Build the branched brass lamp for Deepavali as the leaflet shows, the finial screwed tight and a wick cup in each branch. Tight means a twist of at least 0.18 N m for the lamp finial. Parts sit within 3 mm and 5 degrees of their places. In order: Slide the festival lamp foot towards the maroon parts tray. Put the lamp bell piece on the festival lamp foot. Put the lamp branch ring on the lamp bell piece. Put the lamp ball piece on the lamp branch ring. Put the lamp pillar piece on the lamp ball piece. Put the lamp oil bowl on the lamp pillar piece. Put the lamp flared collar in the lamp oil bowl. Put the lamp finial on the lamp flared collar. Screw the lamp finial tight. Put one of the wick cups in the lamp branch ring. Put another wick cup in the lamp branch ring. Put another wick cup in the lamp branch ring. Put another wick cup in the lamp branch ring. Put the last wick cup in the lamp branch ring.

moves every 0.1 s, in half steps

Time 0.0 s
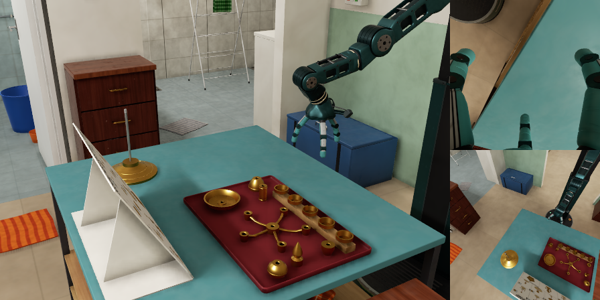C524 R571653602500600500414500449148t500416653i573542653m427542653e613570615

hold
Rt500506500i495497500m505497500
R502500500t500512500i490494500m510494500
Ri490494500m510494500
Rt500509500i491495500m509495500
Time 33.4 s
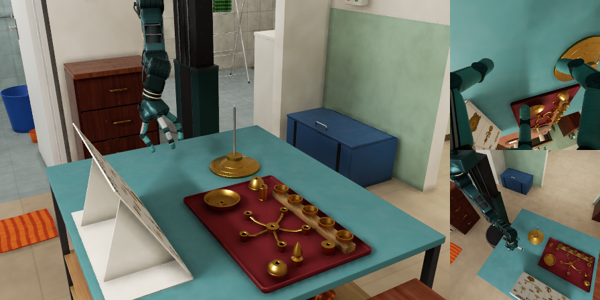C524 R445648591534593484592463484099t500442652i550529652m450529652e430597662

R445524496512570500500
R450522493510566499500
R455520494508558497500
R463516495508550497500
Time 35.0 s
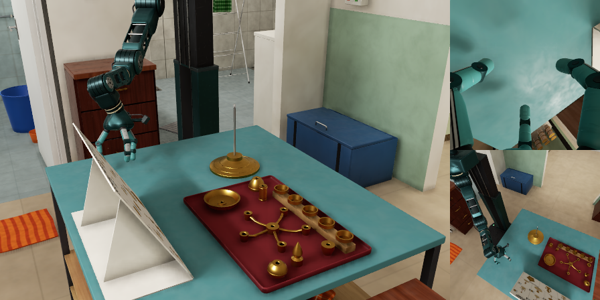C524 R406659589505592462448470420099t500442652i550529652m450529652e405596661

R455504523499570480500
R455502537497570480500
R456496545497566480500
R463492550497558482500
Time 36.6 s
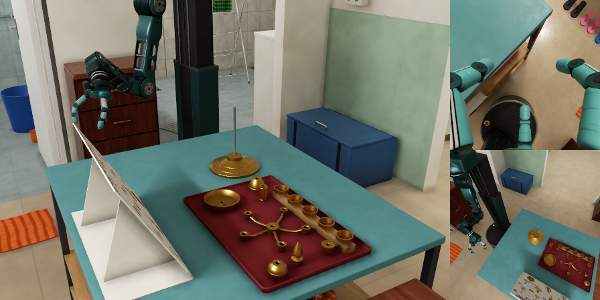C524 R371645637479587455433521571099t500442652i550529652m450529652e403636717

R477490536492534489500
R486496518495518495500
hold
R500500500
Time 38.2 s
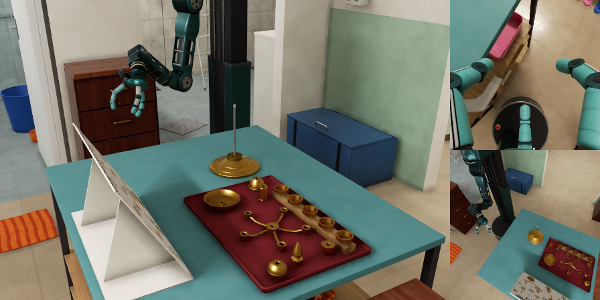C524 R400644668474586457448525581099t500442652i550529652m450529652e441637746

B477500496
B490500497
B496500495
B494500491
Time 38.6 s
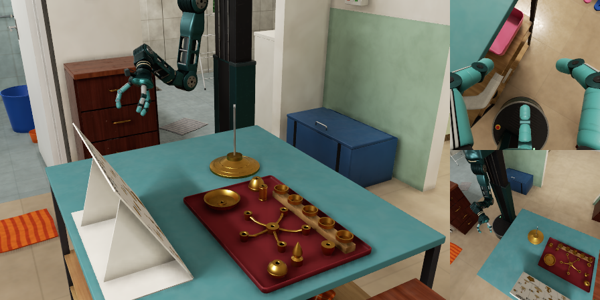C524 R403645671474586457449525582099t500442652i550529652m450529652e447637749

B488500485
B482500478
R507496505 B477501472
B473501466
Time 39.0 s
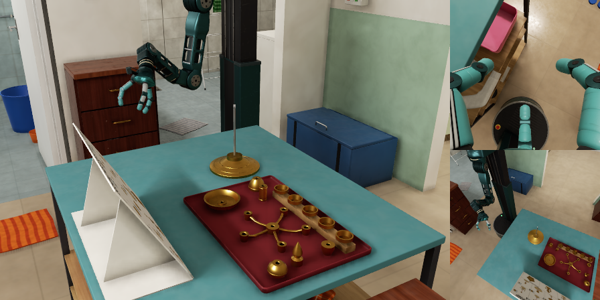C524 R403644680471586459454525585099t500442652i550529652m450529652e451637754

B469501462
R498500500 B464502457
B460502451
B456502446
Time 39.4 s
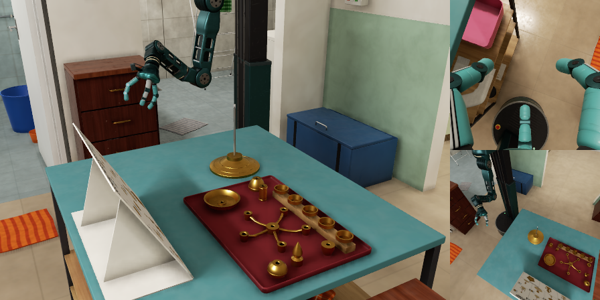C524 R406644696466586463466525590099t500442652i550529652m450529652e462637763

R502498502 B452503442
B448503436
B444504433
B441504430
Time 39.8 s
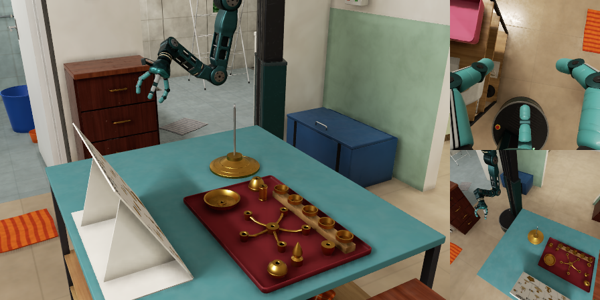C524 R413645719460586470483525595099t500442652i550529652m450529652e481637773

B439504426
B436505423
B434505418
B432505417
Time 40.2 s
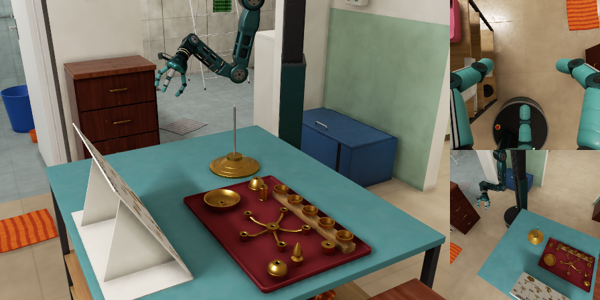C524 R428644744454586480505525597099t500442652i550529652m450529652e506637782

R502500500 B430506416
B428506413
B427506412
B427506412
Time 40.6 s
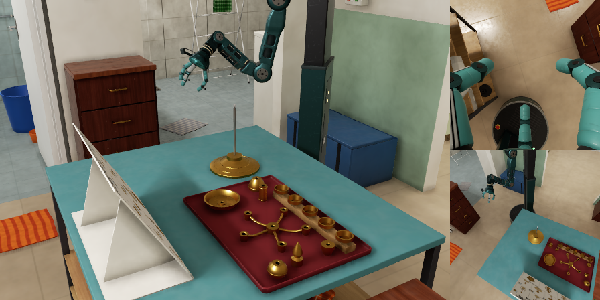C524 R451644768450586492529525592099t500442652i550529652m450529652e535637784

B427507410
B427507410
B426507412
B427506414
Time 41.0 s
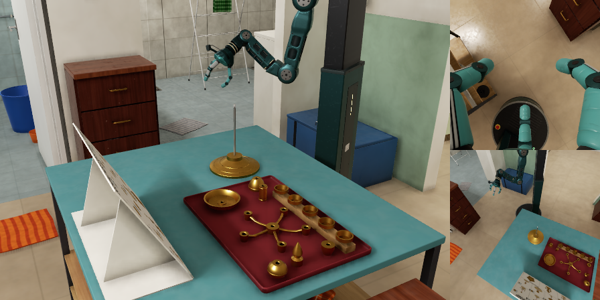C524 R480644785450586505552525581099t500442652i550529652m450529652e566637779

B428506414
B429506414
B431506415
B433506419
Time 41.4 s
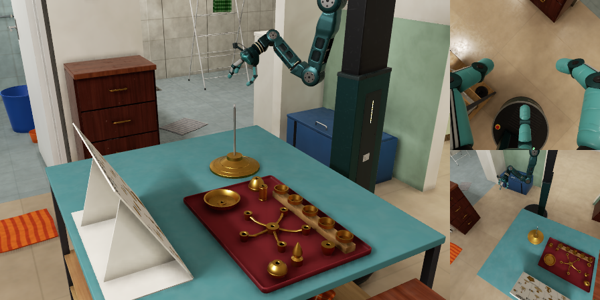C524 R511644793453586518571525566099t500442652i550529652m450529652e593637766

B435506422
B438506426
B440505429
B443505435
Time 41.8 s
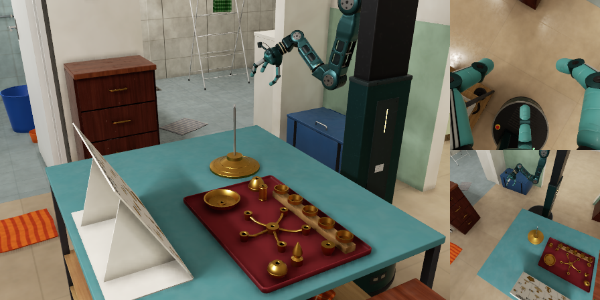C524 R539644795458586528584525549099t500442652i550529652m450529652e614637750

B447504439
B451504444
R496502501 B454503449
B458503454
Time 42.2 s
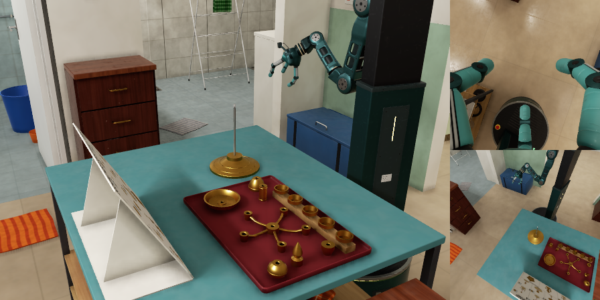C524 R561644791463586535591525533099t500442652i550529652m450529652e627637734

B462502460
B467502466
R498500500 B471501472
B476501477
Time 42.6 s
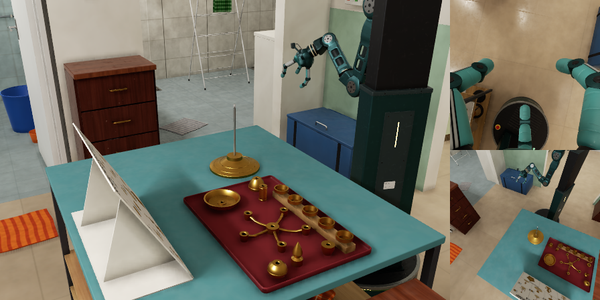C524 R575644786468586539594525522099t500442652i550529652m450529652e635637721

B480501482
B485501486
B490500492
B495500497
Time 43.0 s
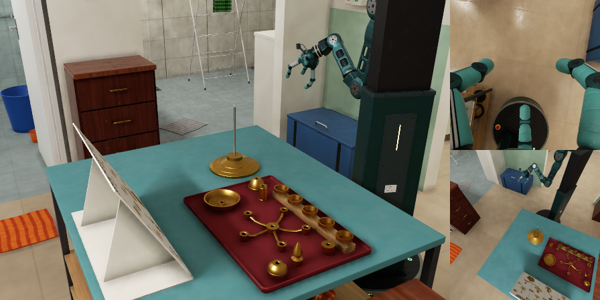C524 R580644783469586540595525519099t500442652i550529652m450529652e637637715

B497500501
R498502502 B495500507
B488500516
B481500527
